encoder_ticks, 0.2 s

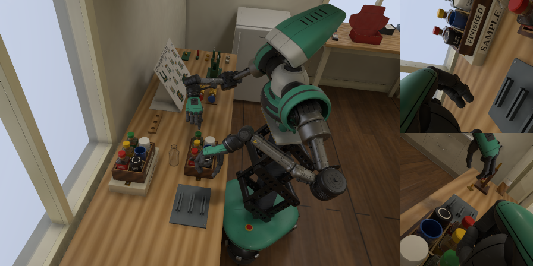R joints 44 27 -39 105 85 -73 -34, 421 34 169, -7 33 -94, 7 94 32, 0, tips 30 52 84, 17 53 126, 6 44 79, -10 40 75, -26 38 71. L joints -13 69 21 138 49 -73 0, 421 338 193, 23 41 -88, -87 50 0, 38, tips 15 -20 124, 23 -73 125, 6 -73 125, -10 -40 66, -22 -39 59. Torso joints 300. Base. Camera 577 1094 1061, -11 -75 -66, -99 11 5
2547,2352,1605,3239,3019,1216,1659,0,30,52,84,17,53,126,6,44,79,-10,40,75,-26,38,71,1903,2828,2291,3618,2603,1221,2045,38,15,-20,124,23,-73,125,6,-73,125,-10,-40,66,-22,-39,59,300,0,0,2048

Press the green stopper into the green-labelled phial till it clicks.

2547,2352,1605,3239,3019,1216,1659,0,23,46,82,17,49,125,6,43,74,-10,40,67,-22,38,60,1903,2829,2291,3618,2603,1221,2045,38,15,-20,124,23,-73,125,6,-73,125,-10,-40,65,-21,-39,59,300,0,0,2048
